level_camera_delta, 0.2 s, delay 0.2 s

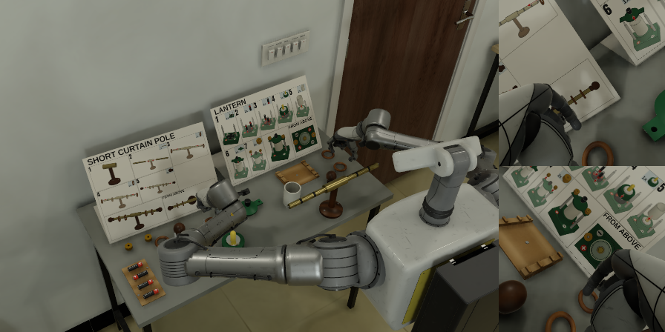R 366 1375 1532, 0 100 0, -79 0 61, 39, tips 13 13 128, 16 89 129, 7 47 80, -11 43 71. L -109 1393 1246, 0 100 0, 54 0 -84, 39, tips 13 -13 128, 16 -88 130, 7 -47 81, -11 -43 71. Base. Camera 1441, 1 68 73, 100 -1 0

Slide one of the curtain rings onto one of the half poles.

R500500500500500500499t501500500i500500500m500500500r500500500 L501533500500500500499t500499500i500500499m500500500r500500500 B500500500
